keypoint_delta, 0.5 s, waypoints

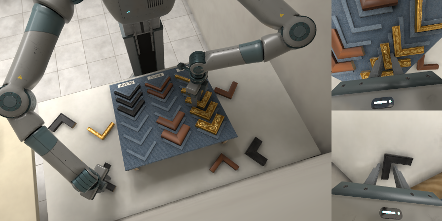R -300 1065 63, 0 100 0, 43 0 90, 47. L 127 987 436, 6 98 -20, 48 14 86, 28. Base. Camera 1086, -2 93 37, 100 2 0

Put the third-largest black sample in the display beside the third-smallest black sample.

R500501500512499527487499475 L500501500508502513493498487 B500500500
